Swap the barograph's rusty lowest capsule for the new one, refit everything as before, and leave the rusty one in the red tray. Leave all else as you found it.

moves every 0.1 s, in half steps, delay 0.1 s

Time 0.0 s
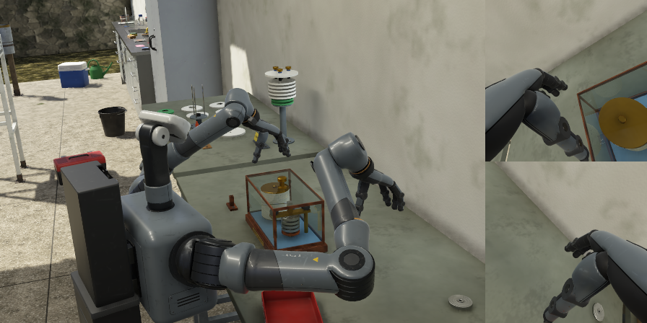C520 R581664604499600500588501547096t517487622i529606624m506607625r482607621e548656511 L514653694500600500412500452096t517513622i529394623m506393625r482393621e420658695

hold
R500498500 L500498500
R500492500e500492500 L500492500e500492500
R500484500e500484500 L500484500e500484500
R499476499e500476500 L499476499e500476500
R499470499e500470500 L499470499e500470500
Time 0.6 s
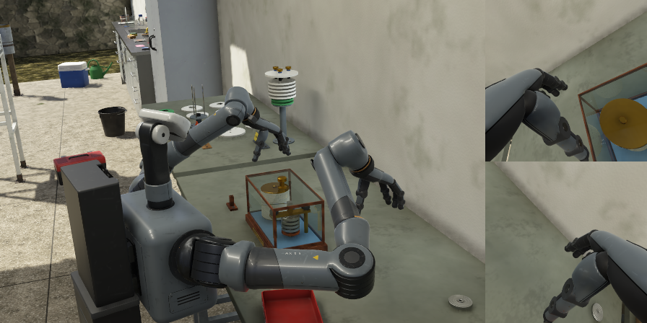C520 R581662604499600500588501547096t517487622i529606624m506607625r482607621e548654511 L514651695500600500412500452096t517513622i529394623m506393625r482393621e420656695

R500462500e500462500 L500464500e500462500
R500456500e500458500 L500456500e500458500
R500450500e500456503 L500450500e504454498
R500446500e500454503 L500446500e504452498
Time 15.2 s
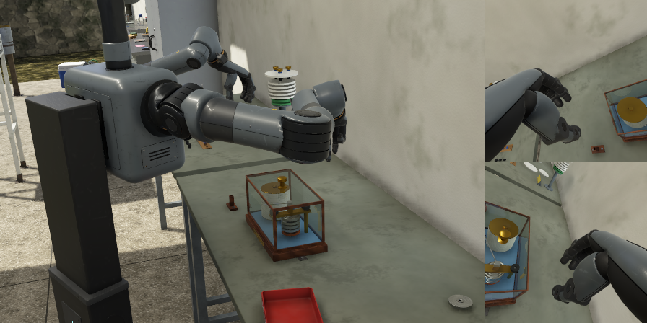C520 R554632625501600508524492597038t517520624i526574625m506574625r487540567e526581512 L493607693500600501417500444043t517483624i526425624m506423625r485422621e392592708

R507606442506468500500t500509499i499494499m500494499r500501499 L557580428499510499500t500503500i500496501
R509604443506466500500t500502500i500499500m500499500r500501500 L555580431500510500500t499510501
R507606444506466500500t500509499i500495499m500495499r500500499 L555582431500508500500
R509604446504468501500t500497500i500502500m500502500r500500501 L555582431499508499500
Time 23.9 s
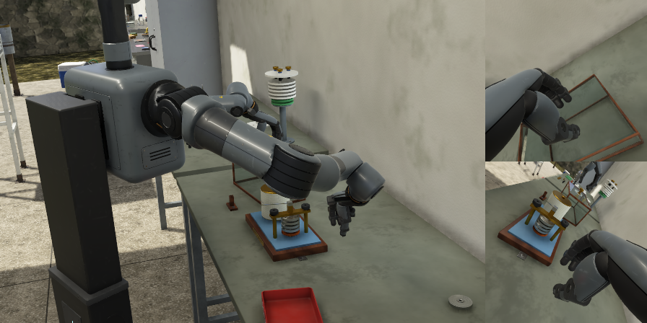C520 R558676603496599515482485597034t517521623i526572624m506572624r487540567e518597507 L514655729501600500412501453042t516482624i526424625m506424625r485424621e404607702

L513500382500526500500t500499500
L513502385500524500500
L513504382499524501500
L514504383499524501500e517510491
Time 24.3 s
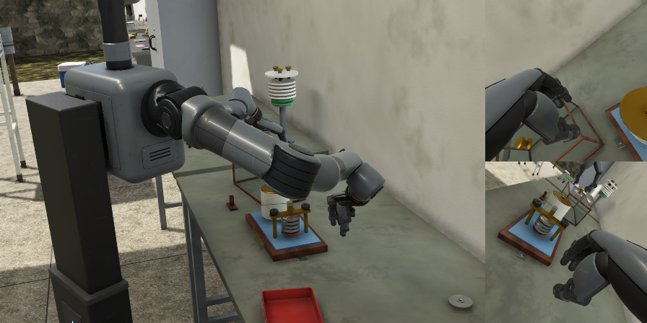C520 R557675603496599515482485597034t517521623i526572624m506572624r487540567e518597507 L518656703500600501404500470041t517482624i526424625m506424625r485424621e404610700

L514506383500526500500
L513508385500526500500
L513508385499524501500
L513508385500524500500
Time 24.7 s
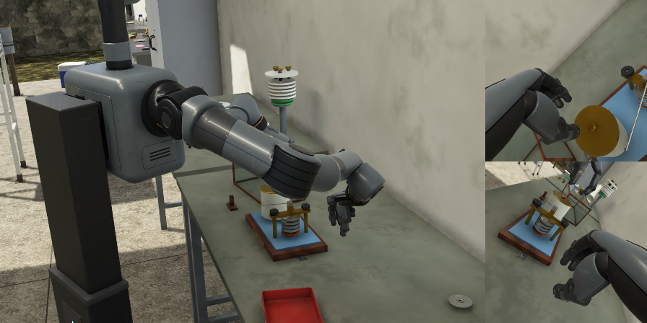C520 R558675603496599515482485597034t517521623i526572624m506572624r487540567e518597507 L521657678500600501401500489041t517482624i526424625m506424625r485424621e408613697

L514512383499526499500
L513514385499524499500
L512516397500522500500
L511522410500520500500e536508476
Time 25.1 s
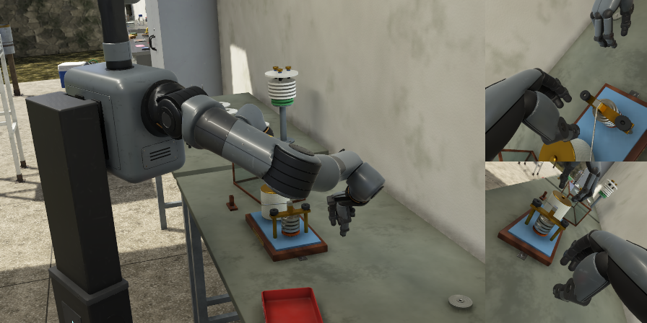C520 R558675603496599515482485597034t517521623i526572624m506572624r487540567e518597507 L524660652500600500400500508041t517482624i526424625m506424625r485424621e416618691

L506532443500512500500
L502540477
L498540496497502500500
L499532501
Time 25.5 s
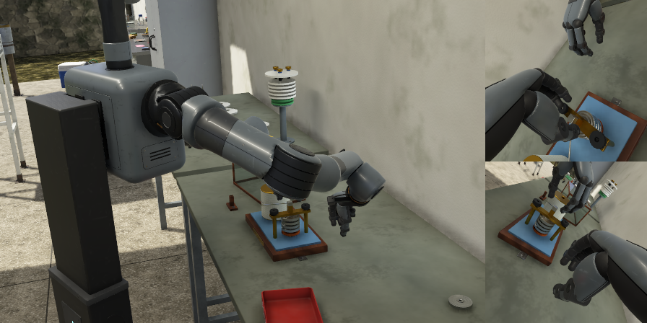C520 R558676603496599515482485597034t517521623i526572624m506572624r487540567e518597507 L526668642500600501401500515041t517482624i526424625m506424625r485424621e421620686

L500518500500500500500
L500506500
hold
hold
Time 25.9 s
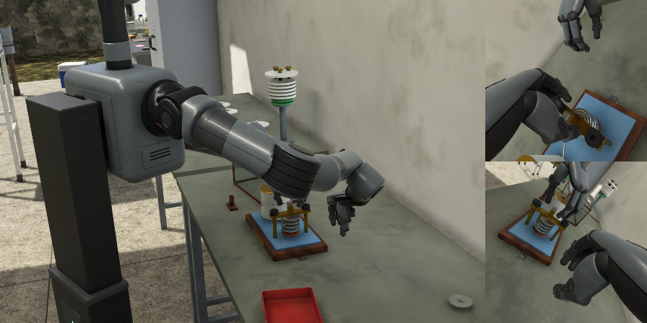C520 R558675603496599515482485597034t517521623i526572624m506572624r487540567e518597507 L525671642500600500401500516041t517482624i526424625m506424625r485424621e421622685

hold
hold
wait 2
L500498500
hold
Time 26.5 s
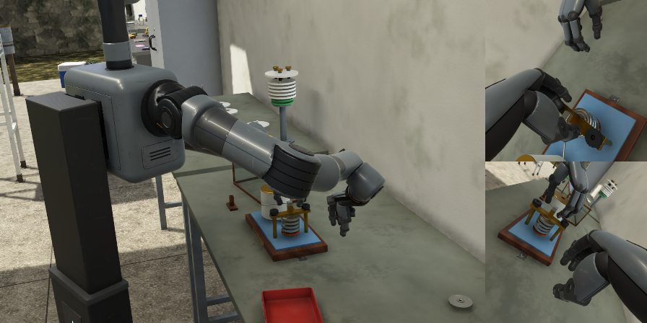C520 R558675603496599515482485597034t517521623i526572624m506572624r487540567e518597507 L525671642500600500401500516041t517482624i526424625m506424625r485424621e421622685

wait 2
Lt500495500i499506500m500506500r500505500
hold
Lt500495500i499506500m500506500r500505500
Lt500496500i499507500m500506500r500505500
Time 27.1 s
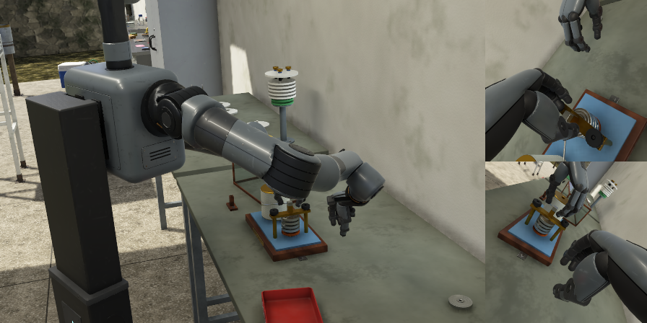C520 R558675603496599515482485597034t517521623i526572624m506572624r487540567e518597507 L525671642500600500401500516033t517478624i526429625m506429625r485428621e421622686

Lt500496500i499507500m500506500r500505500
Lt500496500i499507500m500506500r500505500
Lt500496500i499507500m500506500r500505500
Lt500496500i499507500m500506500r500505500
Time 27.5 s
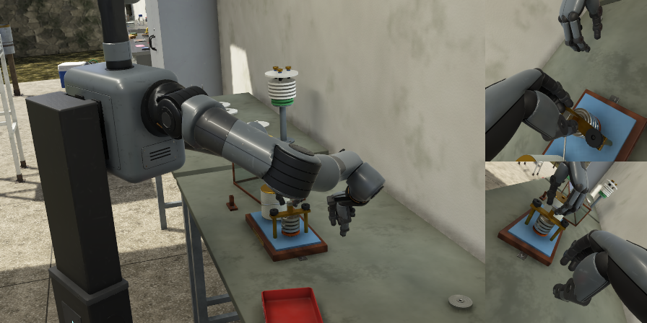C520 R558675603496599515482485597034t517521623i526572624m506572624r487540567e518597507 L525671642500600500401500516021t517474624i525437625m506436625r486434621e421622686

Lt500495500i499507500m500506500r500505500
Lt500495500i499508499m500506499r500505500
Lt500495500m500504499r500505500
Lt500495500m500501499r500506500
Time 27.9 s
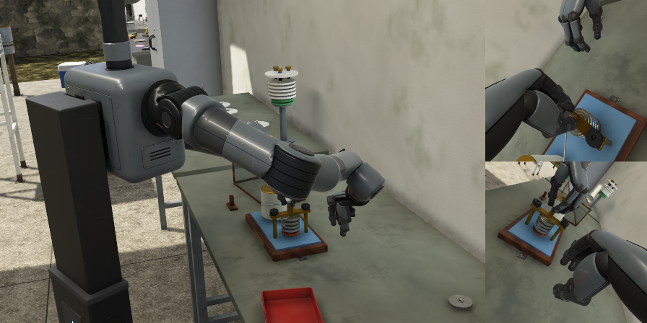C520 R558675603496599515482485597034t517521623i526572624m506572624r487540567e518597507 L525671642500600500401500516009t517469624i524445625m506442625r486440621e421622686

Lt500496499i500502499m500502499r501509500
Lt501494498i500503499m500504499r501508500
Li500502499m500504498
Lt500494498i500503499m500506498r500504499
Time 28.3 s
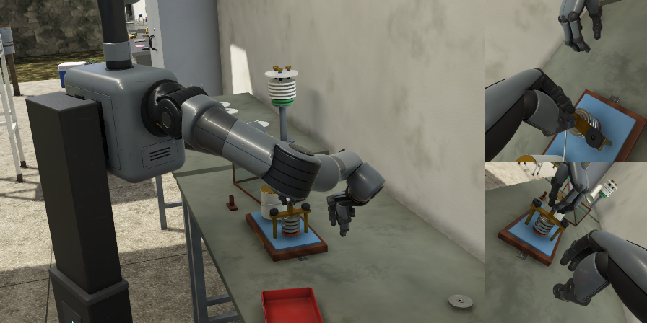C520 R558675603496599515482485597034t517521623i526572624m506572624r487540567e518597507 L525671642500600500401500516005t517467624i524449624m506442625r487449622e421622685

hold
hold
L499494501
L499482501
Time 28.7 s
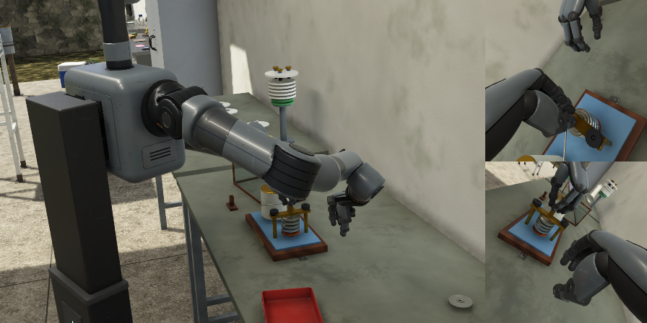C520 R558675603496599515482485597034t517521623i526572624m506572624r487540567e518597507 L525671642500600500401500516004t517466623i524450624m506442625r487452621e421622685

L500466500
L499452499
L495448506
L489452517
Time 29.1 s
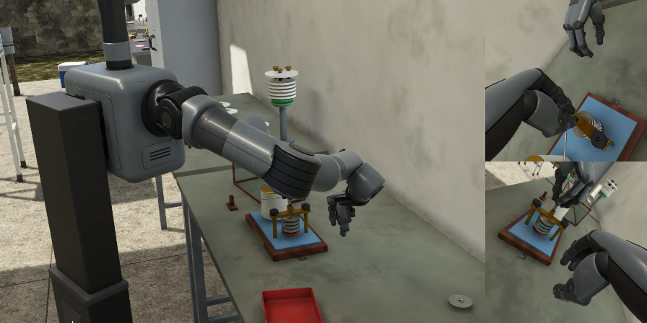C520 R558675603496599515482485597034t517521623i526572624m506572624r487540567e518597507 L525664642500600500401500516004t517467623i524450624m506443625r487452621e421620687

L476468538
L456486569
L443500589
L439508596e418474542
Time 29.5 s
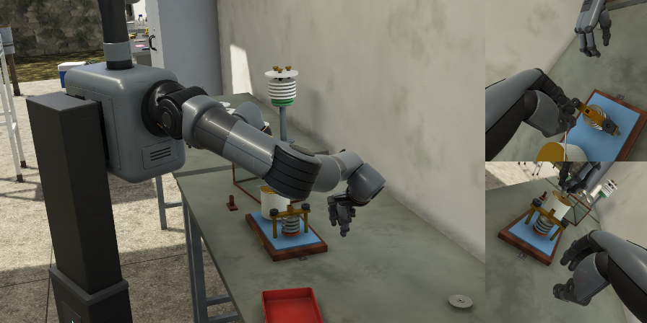C520 R558676603496599515482485597034t517521623i526572624m506572624r487540567e518597507 L520657651500600501401500516004t517467623i524450624m506443625r487452621e415616693

L439514596
L442520596
L444522595
L442526593
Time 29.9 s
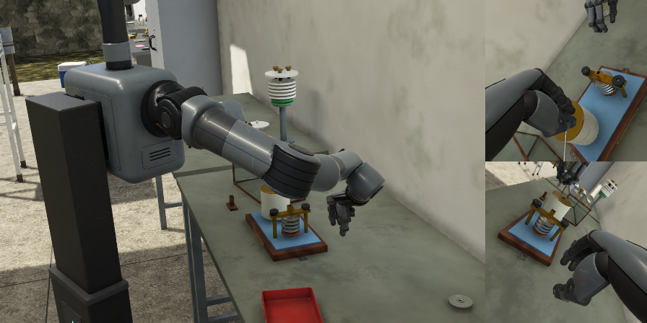C520 R557675603496599515482485597034t517521623i526572624m506572624r487540567e518597507 L507660672500600500401500516004t517467623i524450624m506443625r487452621e396611700

L441530595
L441532595i500501500
L443536592
L443542592
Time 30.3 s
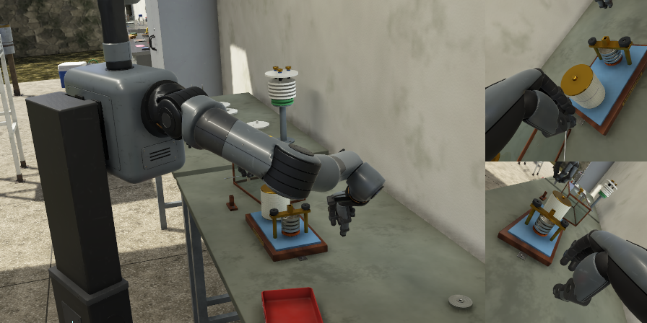C520 R557675603496599515482485597034t517521623i526572624m506572624r487540567e518597507 L494666692500600500401500516004t517467623i524450624m506443625r487452621e382604703

L447548587
L450556582
L462560563t500493498m500506497
L478558534t500492498i500502499
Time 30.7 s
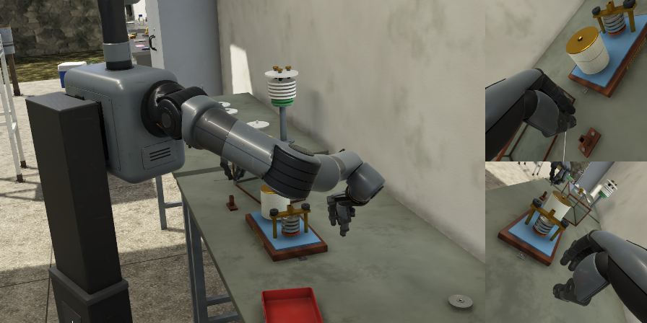C520 R558675603496599515482485597034t517521623i526572624m506572624r487540567e518597507 L482676712500600500401500516004t517467623i524450624m506443626r487452621e375600703

L491542513
L497518503t500493498
Lt500494499i500500501
hold
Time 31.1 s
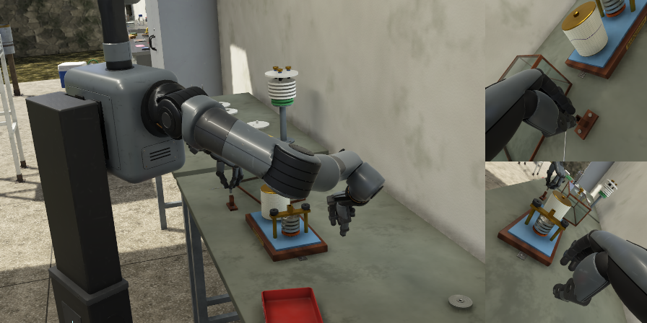C520 R558675603496599515482485597034t517521623i526572624m506572624r487540567e518597507 L478685717500600500401500516004t517466623i524450624m506443625r487452621e376603702

Li500501500
hold
hold
L501504499501502496500e499496501
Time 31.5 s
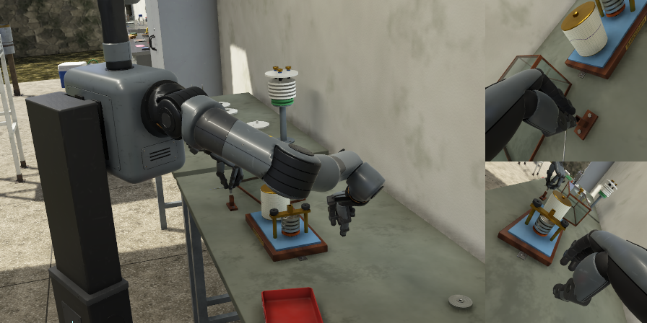C520 R557675603496599515482485597034t517521623i526572624m506572624r487540567e518597507 L478685716500600501401500516004t516467624i524451624m506443625r487452621e376603702

L500510497504502493500
L499510499
L500508500
L500508500
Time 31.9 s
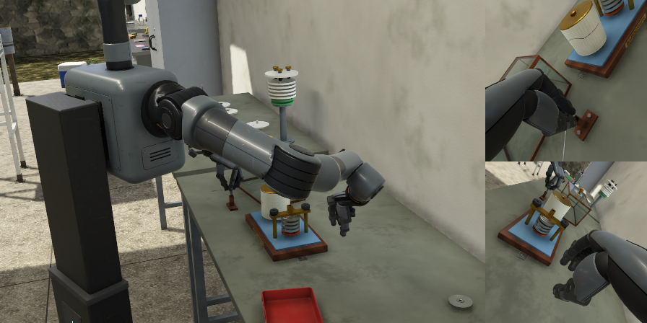C520 R558675603496599515482485597034t517521623i526572624m506572624r487540567e518597507 L478687716503600502401502517003t516467624i524452624m506443625r487452621e375603702

L500508500
L500506500
Lt501492497i500498500m500505498
hold
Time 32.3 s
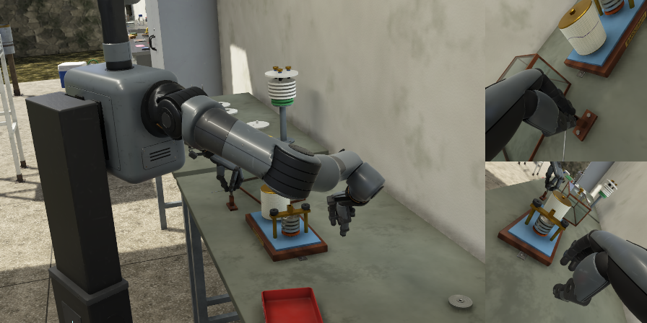C520 R557675603496599515482485597034t517521623i526572624m506572624r487540567e518597507 L479688716503600502401503517003t516467624i524452624m506443625r487452621e376604702

Lt501491497i500499500
L499502501m500506498
L499490501
L497482500i500498500
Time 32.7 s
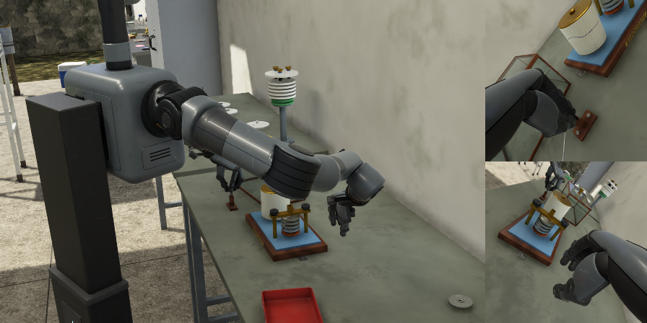C520 R558675603496599515482485597034t517521623i526572624m506572624r487540567e518597507 L479688716503600502401503517003t517467623i524452624m506443625r487452621e376604702

L500484500t500493499i500497501m500505498
hold
hold
hold
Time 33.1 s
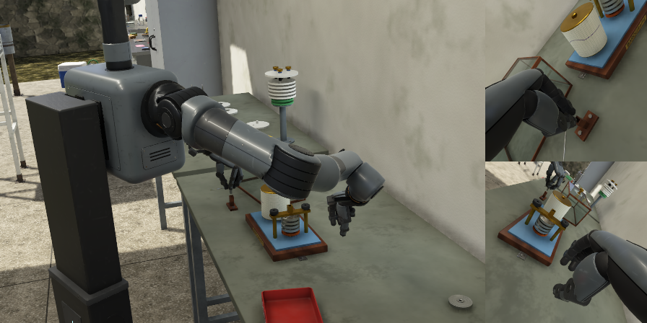C520 R557675603496599515482485597034t517521623i526572624m506572624r487540567e518597507 L478686716503600502401502517003t517467624i524451624m506443625r487452621e375603702

L500504500
L500508500499500499500
L500510500
L500508500
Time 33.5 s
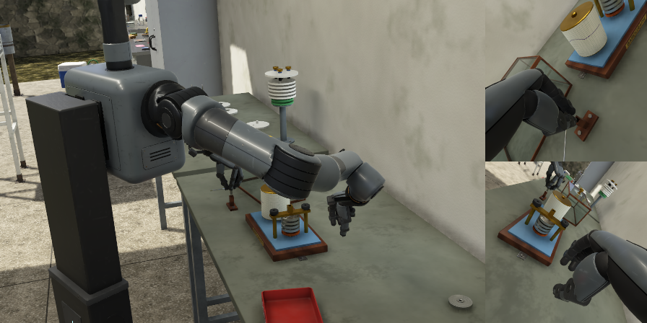C520 R558675603496599515482485597034t517521623i526572624m506572624r487540567e518597507 L479687716503600502401503517003t517466624i524451624m506443626r487452621e375603702

L501508499
L500508500
hold
hold
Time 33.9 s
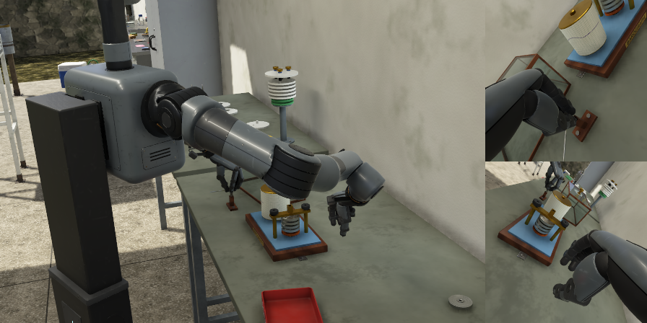C520 R558675603496599515482485597034t517521623i526572624m506572624r487540567e518597507 L479688716504600502401503517003t517466624i524451624m506443626r487452621e376604701

Lt501492498i500500499m500506497
L500502500t500493498i500499500
L500504500t500492497i500499500
L500512500t500491497m500506497
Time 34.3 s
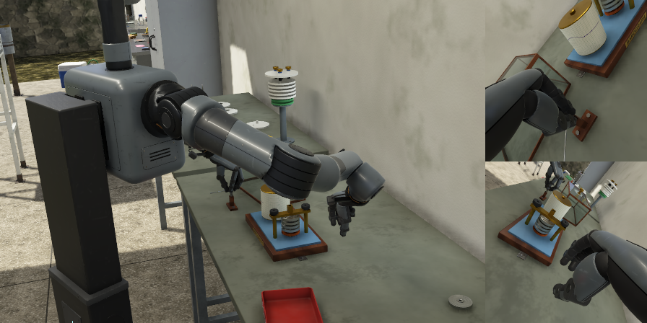C520 R557675603496599515482485597034t517521623i526572624m506572624r487540567e518597507 L479688716504600502401503517003t517466624i524452624m506443625r487452621e375604701

L500518500
L500518500t501492498
L499512501t500494498
L499508501t500493498
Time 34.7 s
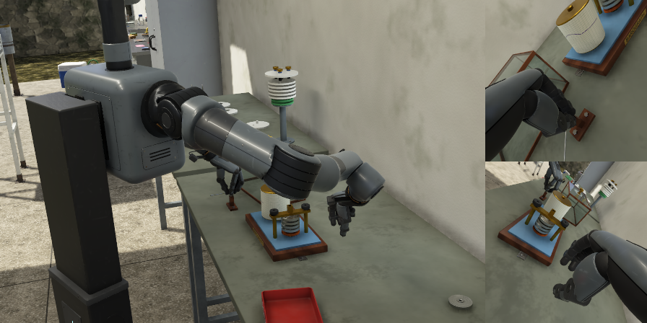C520 R558675603496599515482485597034t517521623i526572624m506572624r487540567e518597507 L479691716503600502401503517002t517467624i524452624m506443625r487452621e376606701

Lt500492498
Lt500491497
hold
R497498503499502499500 Lt500493498i500499500m500505498
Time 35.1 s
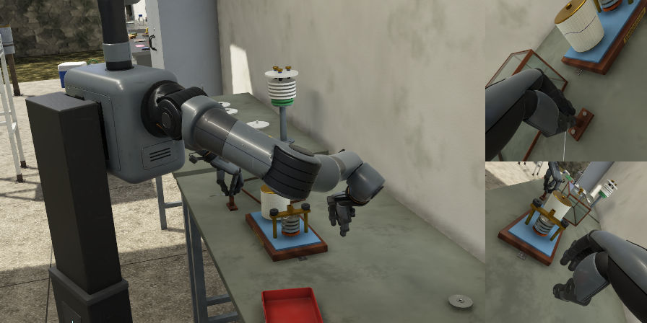C520 R558675603496599515482485597034t517521623i526572624m506572624r487540567e518597507 L479692716503600502401503517002t517467624i524452624m506443625r487452621e376606701

R486488509500518497500 Lt500498499m500502499
R475478518500534497500 L500498503t500501500m500499500r500499500
R467480524499538499500 Lt500501500i500498501r500498500
R464486527497534500500 Lt500502500i500497501m500498500r500497500
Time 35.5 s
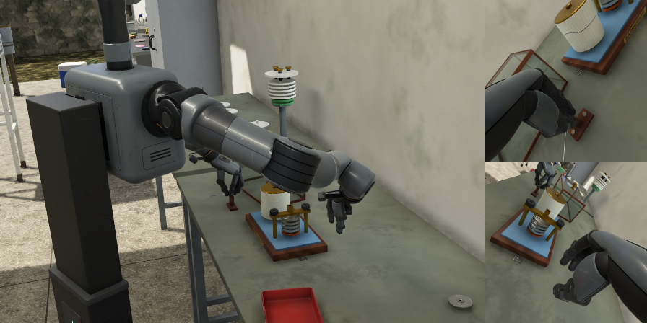C520 R555673605500599514495486599034t517521623i526572624m506572624r487540567e518591505 L479692716503600502401503517004t517468623i523453624m506443625r487452621e376606701

R462488530499532501500 Lt500502500i500496501m500498500r500497500
R465490530499532501500e461570483 Lt500505500i501492500m500494499r499493500
R469490528499534499500 Lt500510500i502478499m500489499r499485501
R461490534496546499500 Lt500514500i503470497m500486500r498482501
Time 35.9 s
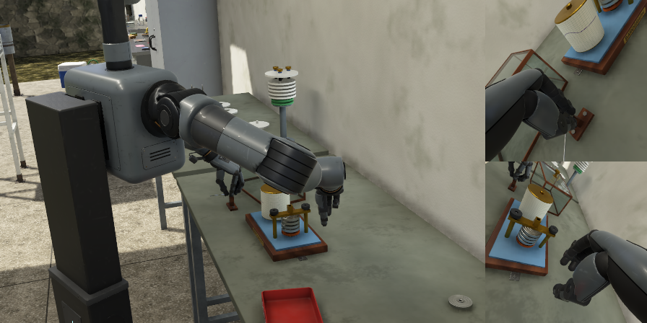C520 R547670611502599512519488597034t517521623i526572624m506572624r487540567e514595502 L479692716503600501401503517010t517470623i524449625m506439625r487448620e376606701

R448488548494562500500 L500500500t500516500i503471497m500484500r498481500
R440486557494574503500 L500496500t500517500i502481500m500484500r498481500
R428488564493582505500 L500482500t500516500i501488502m500485500r499485500
R423492570493588505500 L499470501t500509500r499486500
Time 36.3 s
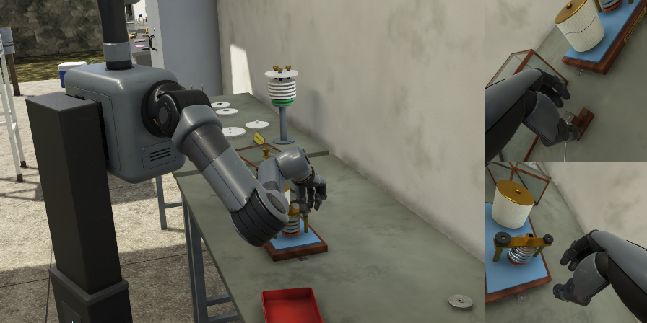C520 R536669620504600507558493581034t517521623i526572624m506572624r487540567e500624509 L479691716503600502401503517053t517488624i527417622m506421625r485425621e376606701

R420498570495588506500 L499466501499498504500t500503500i500498501
R422506567495582506500 L501470501496498507500t500499500
R440516551496562504500 L501484501
R463520531497536503500 L500496500
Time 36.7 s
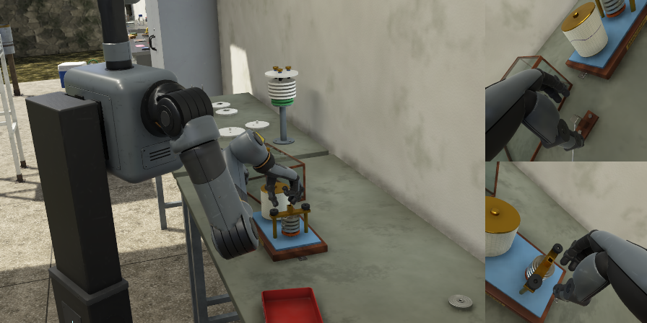C520 R519668634501600501596499529034t517521623i526572624m506572624r487540567e486645540 L478685716501600501401501516069t517496624i527411625m506411625r484412621e375602702

R482514514499516501500
hold
hold
hold
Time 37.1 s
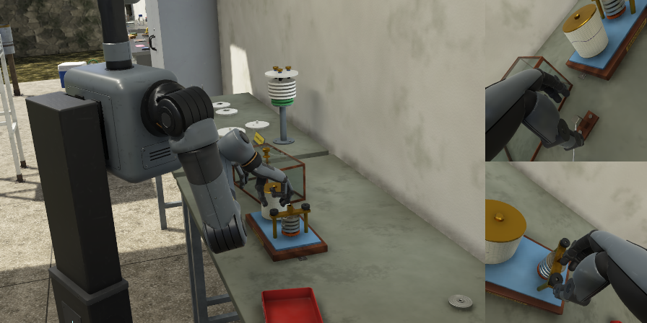C520 R513671639500600499599500512034t517521623i526572624m506572624r487540567e482647549 L478684716500600500401500516068t517496624i527411625m506411625r484412621e375602702

hold
hold
L500502500
hold
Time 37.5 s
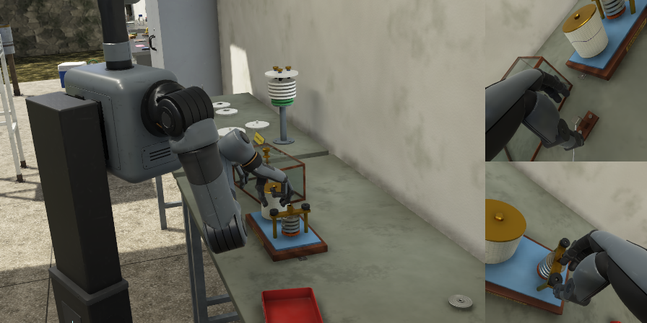C520 R513671639500600499599500512034t517521623i526572624m506572624r487540567e482647549 L478684716500600500401500516068t517496624i527411625m506411625r484412621e375602702

hold
hold
Re508498500
Re538490494
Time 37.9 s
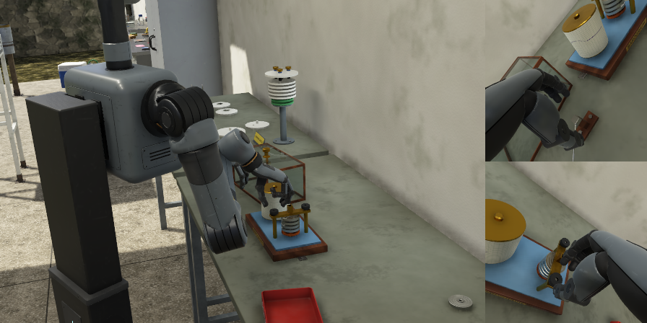C520 R514671638500600499599500512034t517521623i526572624m506572624r487540567e482647549 L479685716500600500401500516068t517496624i527411625m506411625r484412621e376602702

R500500500e573476491
Re592464491
Re593456496
R500500500e591450501
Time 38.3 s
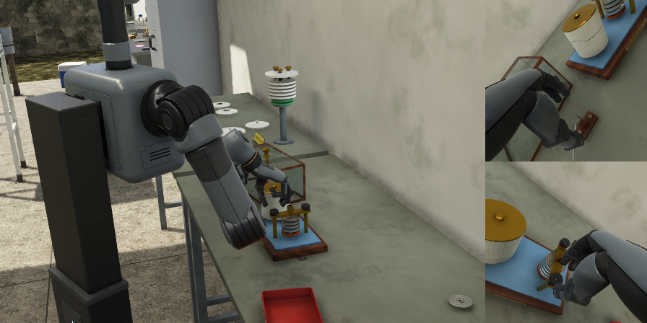C520 R514671639500600499599500512034t517521623i526572624m506572624r487540567e495642548 L478684716500600500401500516068t517496624i527411625m506411625r484412621e376602702

Re585444507
Re578440512
Re574434516
R500500500e569430519
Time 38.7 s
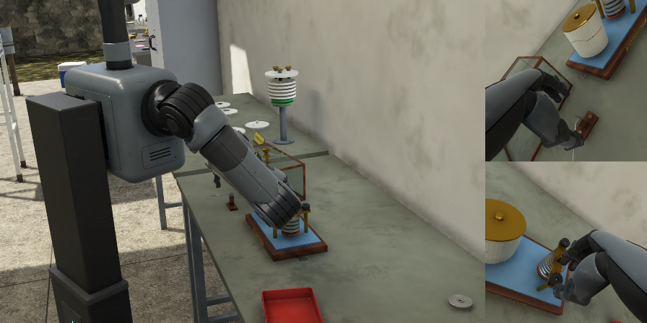C520 R514671639500600499599500512034t517521623i526572624m506572624r487540567e514630549 L478685716500600500401500516068t517496624i527411625m506411625r484412621e376602702

R500500500e563426525
R499500499e556424527
Re550422532
Re543420536
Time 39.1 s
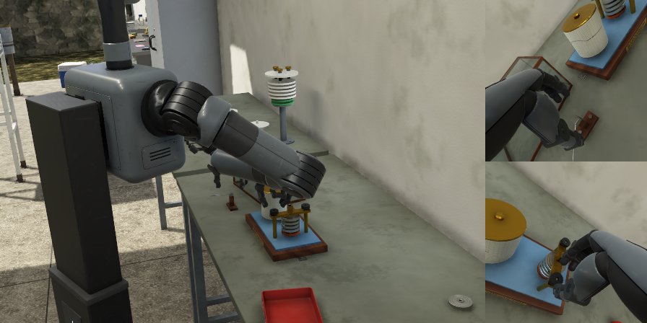C520 R514671639500600500599500512034t517521623i526572624m506572624r487540567e528615554 L479685716500600500401500516068t517496624i527411625m506411625r484412621e376602702

Re536420538
R500500500e529418540
Re522416544
R500500500499500501500e515414549
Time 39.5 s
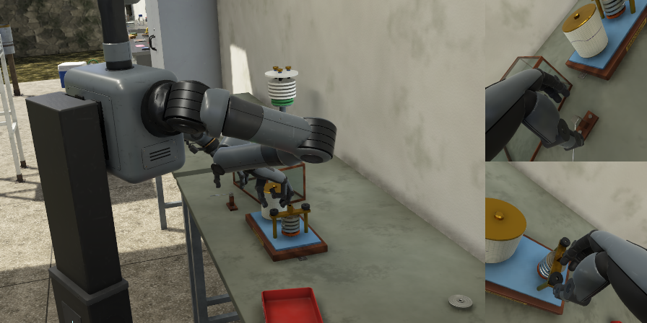C520 R514671639500600500599500512034t517521623i526572624m506572624r487540567e536597563 L479685716500600500401500516068t517496624i527411625m506411625r484412621e376602702

Re508424545
R500498500e501456528
Re500484508
hold
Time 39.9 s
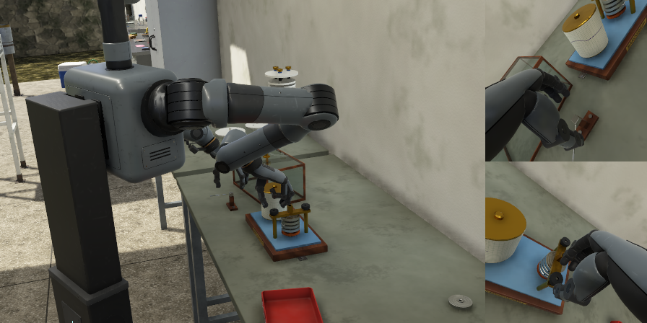C520 R514671639500600500599500512034t517521623i526572624m506572624r487540567e538582571 L478685717500600500401500516068t517496624i527411625m506411625r484412621e376602702

hold
hold
R500502500500528500500
R501504501500560500500e487532532
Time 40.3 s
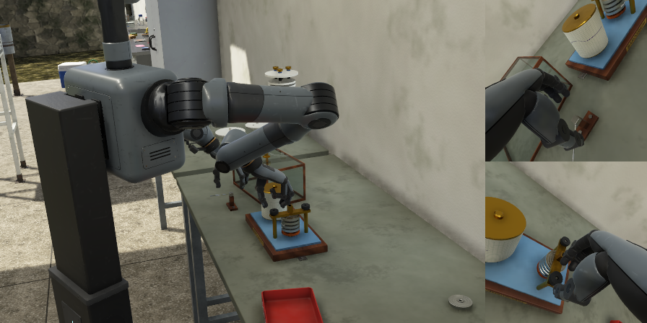C520 R514671639500600499599500512034t517521623i526572624m506572624r487540567e538582571 L479685716500600500401500516068t517496624i527411625m506411625r484412621e376602702

R503508503499574499500
R503512503499576499500
R500522500500550500500
R499526499500520500500e491518513
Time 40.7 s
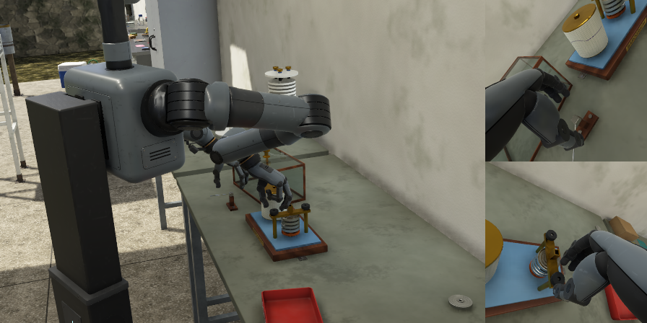C520 R514673639500600499592500461034t517521623i526572624m506572624r487540567e535591578 L478685716500600500401500516068t517496624i527411625m506411625r484412621e376602702

R500518497500506500500
hold
R500500500
hold
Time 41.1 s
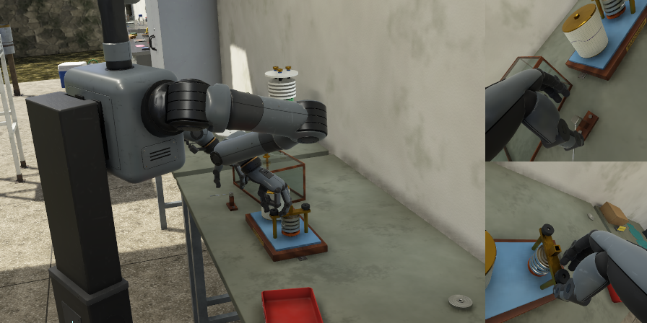C520 R514677639499600499588500453034t517521623i526572624m506572624r487540567e533593580 L479684716500600500401500516068t517496624i527411625m506411625r484412621e376602702

hold
hold
Rt500504500i500496500m500496500
R499500499500498500500
Rt500504500i500496500m500496500
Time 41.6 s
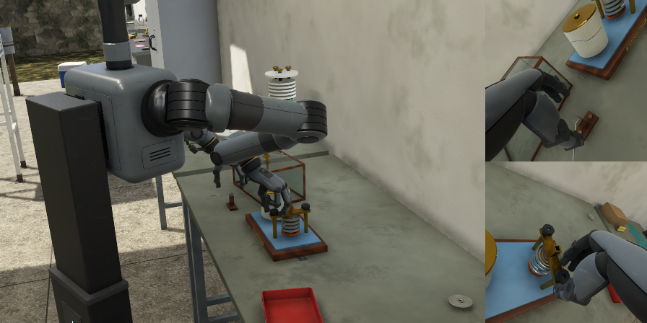C520 R514677639499600499588500453031t517523623i526570624m506570624r487540567e533593580 L479685716500600500401500516068t517496624i527411625m506411625r484412621e376602702

R500500500500498500500t500504500i500496500m500496500
R500498500500498500500i500496500m500496500
R500500500500496500500t500498500i500496500m500496500
Ri500496500m500496500
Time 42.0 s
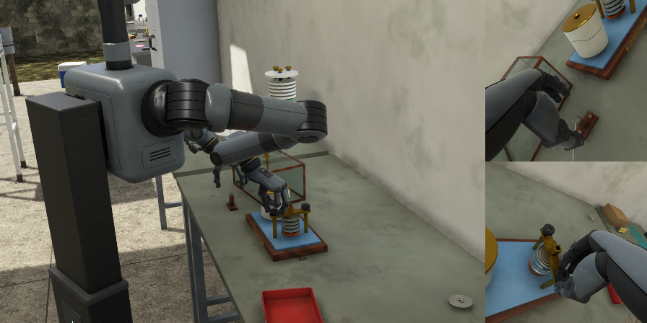C520 R514676639499600499589500455023t517526623i525565624m506565624r487540567e533593579 L478685716500600500401500516068t517496624i527411625m506411625r484412621e376602702

R501500499500498500500i500496500m500496500
R499500499500498500500i500495500m500496500
R499500499500498500500i500501500m500496500
R497500500500498500500i500501500m500495500
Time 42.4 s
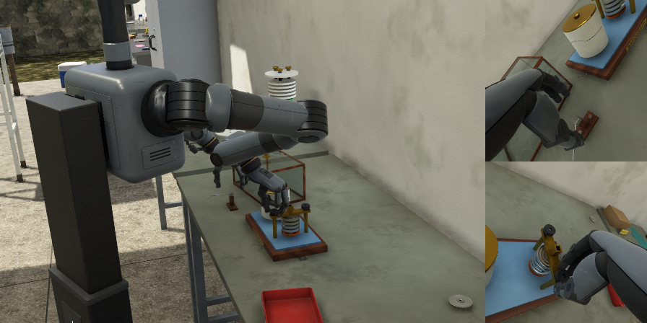C520 R514677639500600499590500456021t517523623i525562625m506561624r487540567e534593579 L479685716500600500401500516068t517496624i527411625m506411625r484412621e376602702

R497500500500496500500t500507499i500495499m500498499r500500499
R499500501500492500500t501518496i499489497m500493496r500500497
R499500501500488500500t502526492i499485495m500489494
R499498501500480500500r500500497
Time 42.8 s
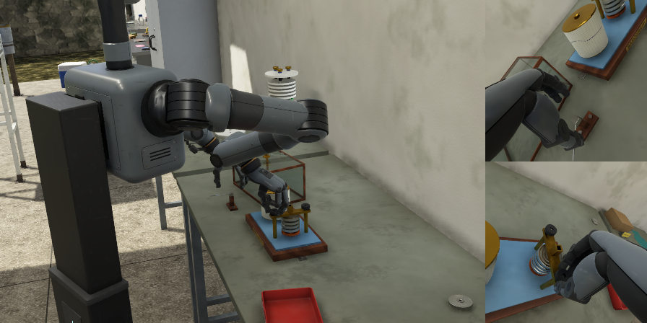C520 R514677639500600499592500460017t517526623i525561625m506559624r487540565e534592579 L479685716500600500401500516068t517496624i527411625m506411625r484412621e376602702

R500498500500470500500t502522493m500490495r500500497
R500498500500458500500r500500497
R500498500500446500500r500500497e512466484
R500500500500424500500i499487495r500500497
